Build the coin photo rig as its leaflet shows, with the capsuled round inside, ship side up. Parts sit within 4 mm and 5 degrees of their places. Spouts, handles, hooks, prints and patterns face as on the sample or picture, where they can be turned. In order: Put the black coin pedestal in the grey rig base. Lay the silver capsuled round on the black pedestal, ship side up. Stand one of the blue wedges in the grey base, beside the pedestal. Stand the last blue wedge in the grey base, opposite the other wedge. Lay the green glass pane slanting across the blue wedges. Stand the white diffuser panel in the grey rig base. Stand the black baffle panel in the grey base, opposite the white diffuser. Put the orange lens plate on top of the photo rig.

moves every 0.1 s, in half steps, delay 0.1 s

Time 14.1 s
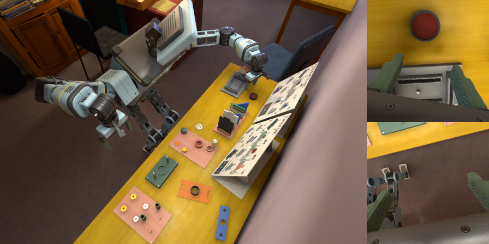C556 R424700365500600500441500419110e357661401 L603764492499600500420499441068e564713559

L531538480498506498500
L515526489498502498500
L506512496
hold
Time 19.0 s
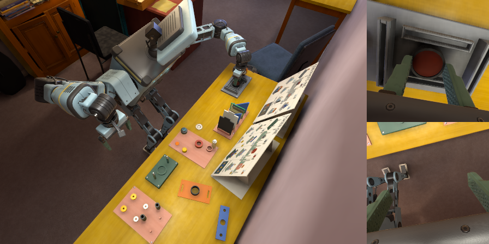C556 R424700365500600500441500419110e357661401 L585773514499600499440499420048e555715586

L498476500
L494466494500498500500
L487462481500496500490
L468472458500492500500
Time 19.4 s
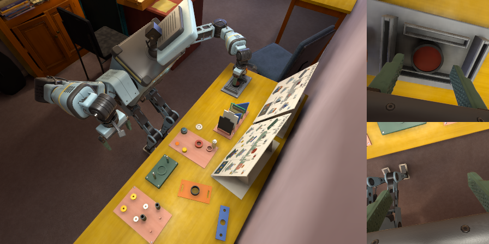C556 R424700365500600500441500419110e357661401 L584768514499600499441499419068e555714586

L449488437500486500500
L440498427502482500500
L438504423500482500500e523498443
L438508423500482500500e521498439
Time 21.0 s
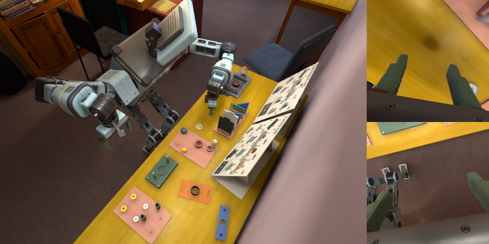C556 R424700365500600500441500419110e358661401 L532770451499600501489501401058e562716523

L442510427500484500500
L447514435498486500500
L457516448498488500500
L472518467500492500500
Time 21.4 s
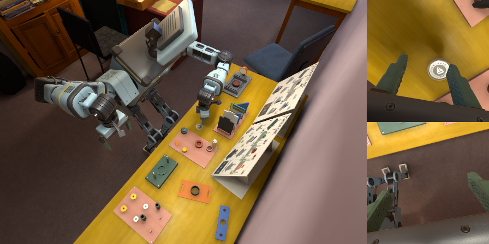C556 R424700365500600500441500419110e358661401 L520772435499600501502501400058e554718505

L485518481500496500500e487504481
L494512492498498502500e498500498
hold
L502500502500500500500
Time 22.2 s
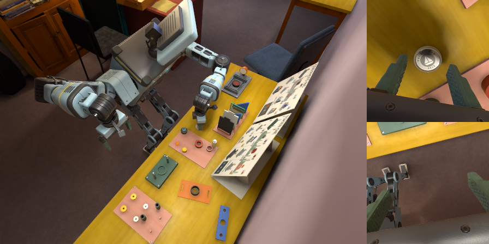C556 R424700365500600500441500419110e357661401 L515775430499600500506501400058e550719499

L498512500
L498512500
L500512500
L500510500
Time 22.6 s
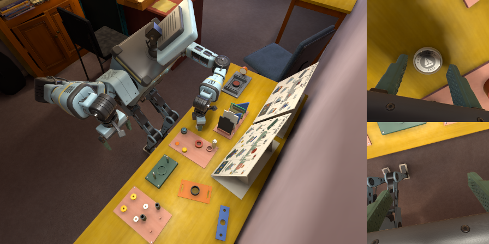C556 R424700365500600500441500419110e357661401 L515778430499600500506500400058e550721499

L500510500
L500510500
L500508500
hold
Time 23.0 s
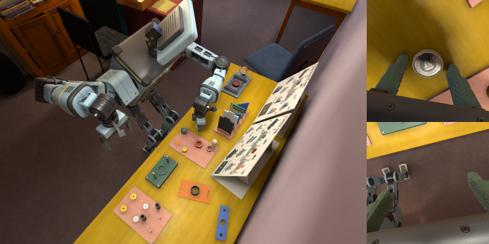C556 R424700365500600500441500419110e357661401 L515780430499600500506500400058e550722499

hold
hold
L500500500500500500480
L500498500
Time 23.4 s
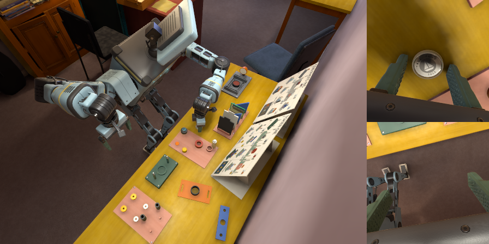C556 R424700365500600500441500419110e357661401 L515780430499600500506500400055e550722499

L500488500
L502478502500502500500
L513464515500508500500
L526456531500514500494
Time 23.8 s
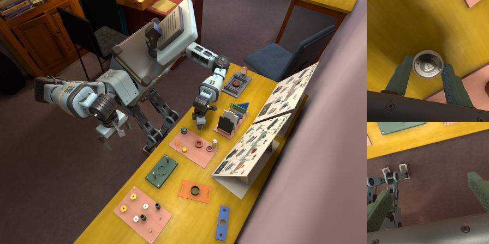C556 R424700365500600500441500419110e357661401 L515777431499600501504501400043e550721499

L541464552500522500500
L555476569500530500500e539482570
L560484575500534500500e540484584
L562490577502536500500e534492586
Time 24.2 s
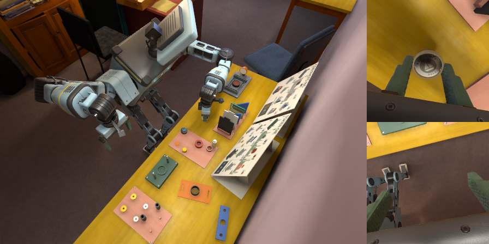C556 R424700365500600500441500419110e357661401 L526770443499600500486500401043e557717511

L562494577502536500500e528494585
L562494575500536500500
L562494577500534500500
L562492577502534500500
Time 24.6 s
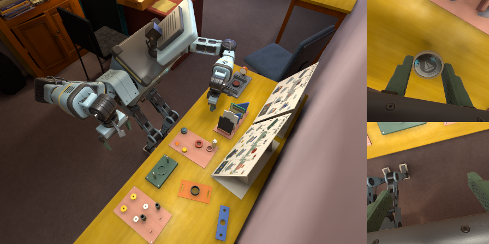C556 R424700365500600500441501419110e357661401 L539768460499600500459499409043e564715531

L560494577502536500500
L560494575500536500500e500492586
L562494577500536500500e496488588
L562492577502536500500
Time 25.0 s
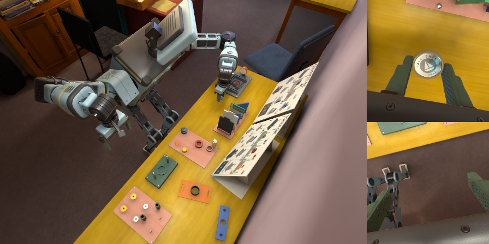C556 R424700365501600500441500419110e357661401 L553767477499600500436499423043e565715551

L562494577502534500500
L562494575500534500500
L562494577500536500500
L562494577500536500500
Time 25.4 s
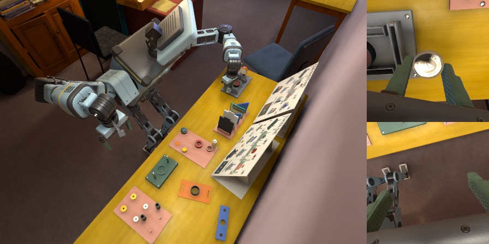C556 R424700365500600500441500419110e357661401 L567766493499600500418499443043e562714569

L560498575500536500500
L557502571500534498500e477492553
L549514560500528498500
L540524548502522500500
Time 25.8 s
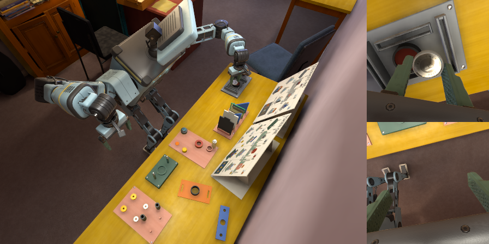C556 R424700365500600500441500419110e357661401 L580765509499600499406499465043e557713582

L525528527502514500500
L509524510
L502514504500502500500
hold
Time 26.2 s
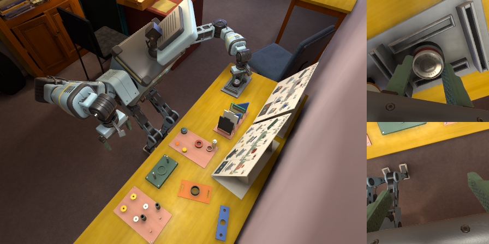C556 R424700365500600500441500419110e357661401 L584771515499600500403499474043e555714586

L500500500
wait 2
L500502500
L500506500
L500508500
L500510500500500498500
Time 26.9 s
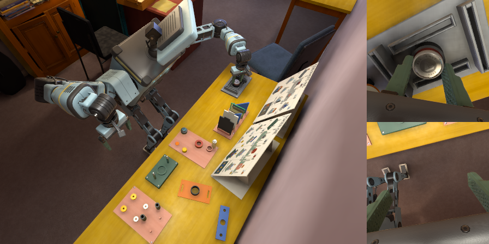C556 R424700365500600500441500419110e357661401 L585772515499600500403499474043e555715586

L500508500
L500506500
L500506500
hold
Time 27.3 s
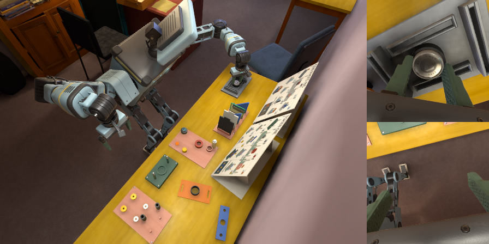C556 R424700365500600500441500419110e357661401 L585773515500600500403500474043e555715586

hold
L500502500500500500515
L500500500
L500492500
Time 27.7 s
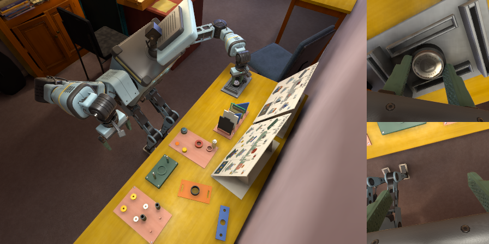C556 R424700365500600500441500419110e357661401 L585774515500600500403500474054e555715586

L500478498
L500462490500498500500
L501452480500494500472
L502448456500486500500
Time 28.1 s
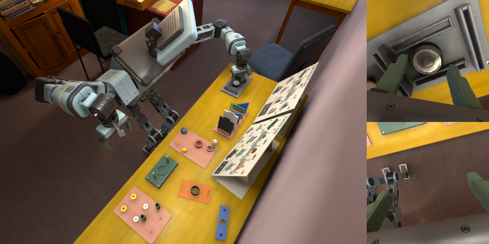C556 R424700366500600500441500419110e357661401 L585768513500600500404500473055e555714586

L503454430500478500500e527482441
L504462414500472500500
L504468410500470502500
L504474410500470500500
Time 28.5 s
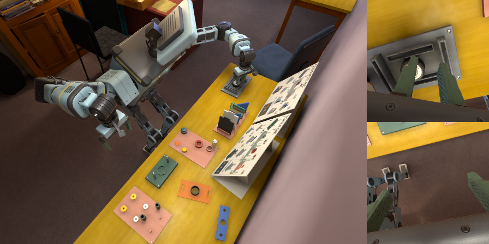C556 R424700365500600500441500419110e358661401 L585758498499600500410499456030e561711574

L504476410500470500500
L505476408498472500500
L505476408498472500500e506480412
L504476410500470500500
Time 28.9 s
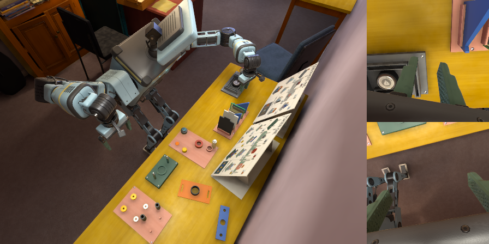C556 R424700365500600500441500419110e358661401 L586753478499600500422499437030e565709554

L504478414500472500500
L504488424500476500500
L505494436500478498500
L502502456498486498500
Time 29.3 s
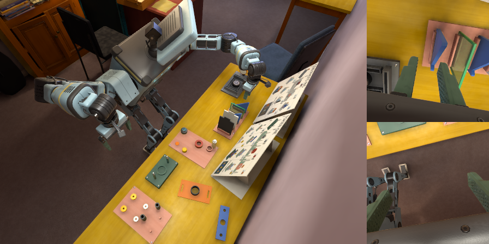C556 R424700365500600500441500419110e357661401 L587749460499600500437499423030e564705534

L501510476498492500500
hold
L500504498
L500500500
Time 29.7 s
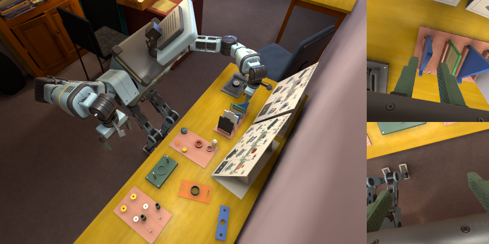C556 R424700365500600500441500419110e357661401 L588750455499600499441499419030e563706528

hold
L500500500500500500486
L500506500
L500510500500502498500
L502512502
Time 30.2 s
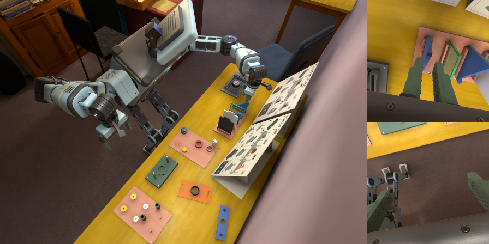C556 R424700365500600500441500419110e357661401 L588751455499600499441499419016e563706528

L502512502
L500512500
L500510498
L500510500
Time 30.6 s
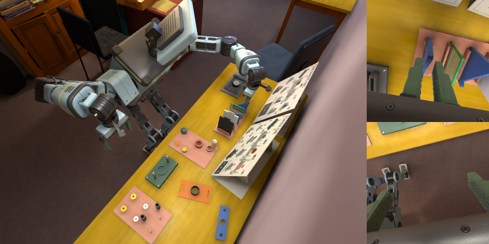C556 R424700365500600500441500419110e357661401 L588753455500600499440499420016e563707528

L500512500
L500512500
L500512500
L500512500
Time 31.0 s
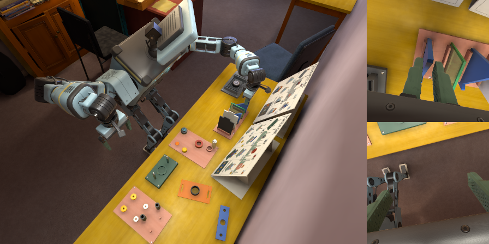C556 R424700365500600500441500419110e357661401 L588756455500600499440499420016e563709528

L500512500
L500510500
L500510500
L500512500
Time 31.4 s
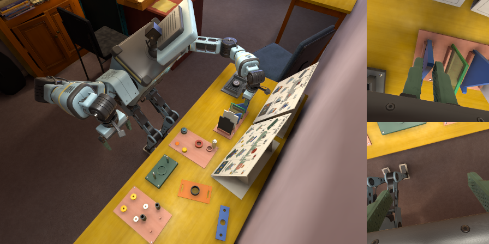C556 R424700365500600500441500419110e357661401 L588758455500600499440499420016e563710528

L498512500
L498510500
L500508500
hold
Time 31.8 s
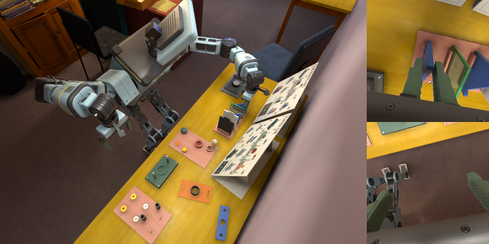C556 R424700365500600500441500419110e357661401 L588761455500600499440499420016e563711529

hold
hold
L500500500500500500484
L500498500
L500488500
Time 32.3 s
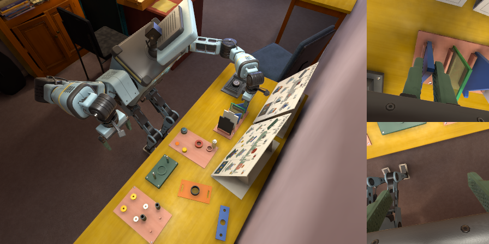C556 R424700365500600500441500419110e357661401 L588761455500600499440499420009e563711529

L500474500e500480498
L500458504500498500500
L499448514500492500500
L496452542500472500500
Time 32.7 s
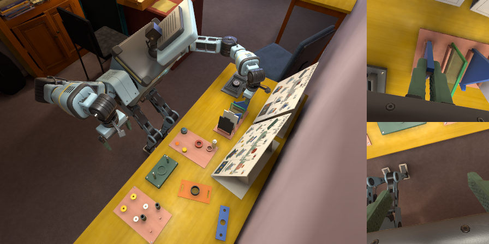C556 R424700365500600500441500419110e358661401 L588755456500600499442499419008e563708529

L492464572500454500500
L494480590500444500500
L493490594500440502500e503496592
L491498594500438502500e497498594
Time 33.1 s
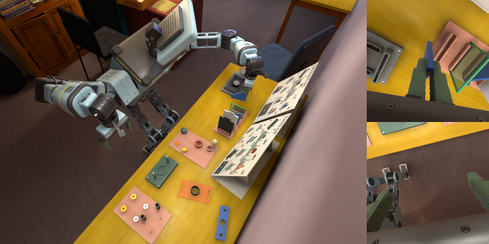C556 R424700366500600500441500419110e357661401 L586748472500600499474499404008e565706543

L489498594502438502500e491504594
L489500594502440502500e488506587
L491500594500440500500e482506587
L491500596500438500500e476500587
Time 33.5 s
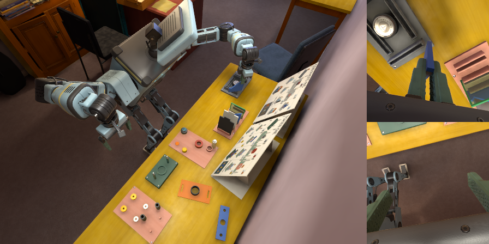C556 R424700365500600500441501419110e358662401 L584748493500600500520500402008e563706563

L491500594502438500500
L491504592502440502500
L492508588500444502500
L492518578500450500500
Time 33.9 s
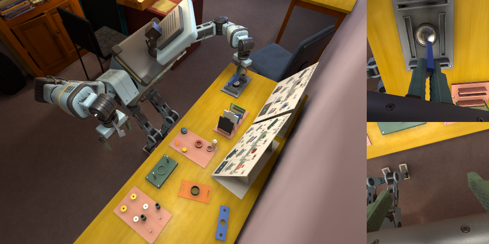C556 R424700365500600500441500419110e357661401 L582748513499600500562500421008e557707582

L493528564502458500500
L496530538502474500500
L499526516500490500500
L500514504
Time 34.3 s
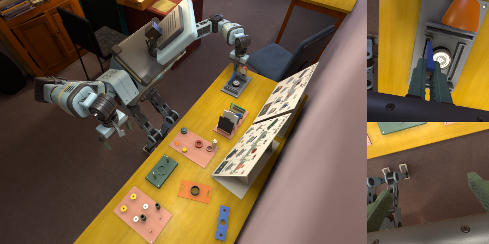C556 R424700366500600500441500419110e357661401 L581754525499600500580501440008e550709594

hold
L500500500500500500500
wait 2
L500504498
L500508498498500502500
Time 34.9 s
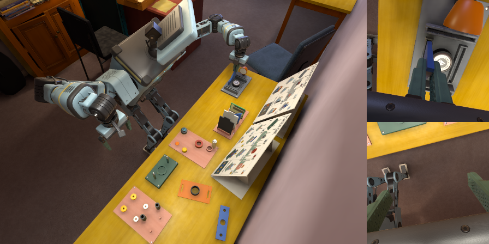C556 R424700365500600500441500419110e357661401 L581756525499600500580501440008e550710595

L500510500
L500510500
L498510500
L498510500
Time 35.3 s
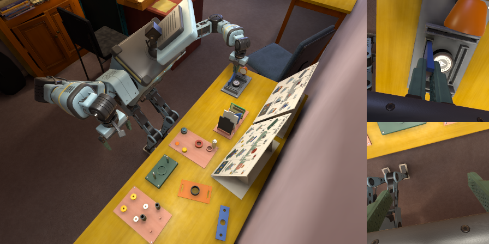C556 R424700365500600500441500419110e357661401 L581758525499600499580501440008e550710595

L500510500
L500510500
L500508500
L500504500
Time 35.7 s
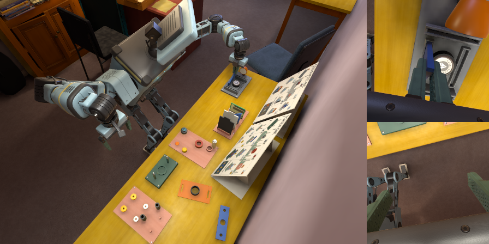C556 R424700365500600500441500419110e357661401 L581760525499600499580501440008e549711595

L500504500
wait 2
L500502500500500500510
L500498500500500500509
L500488500
